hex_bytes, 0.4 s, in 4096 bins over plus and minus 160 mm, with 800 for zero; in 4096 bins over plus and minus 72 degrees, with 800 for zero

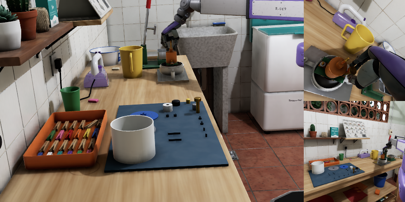R 75 370 1941, 8 100 -2, -99 8 15, 17, tips 14 31 122, 24 63 123, 6 63 122, -8 31 76, -18 32 68. Base. Camera 513, -2 32 95, 100 6 0

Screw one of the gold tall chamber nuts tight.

7FB7F47FB7FB850C71F9E7EC76184681085281980483A81D8037FE8097F77FE806800800800
